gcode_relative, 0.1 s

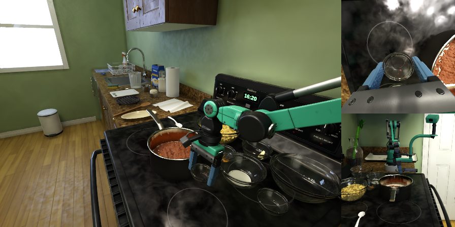R 341 71 99, -2 14 -99, 99 16 1, 58. Camera 82 297 417, 81 -42 -40, -46 -89 0

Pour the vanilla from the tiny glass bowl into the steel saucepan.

G91 G1 X-1.0 Y-0.1 Z-11.7 A-0.4 B-0.1 C-0.1 S48.5
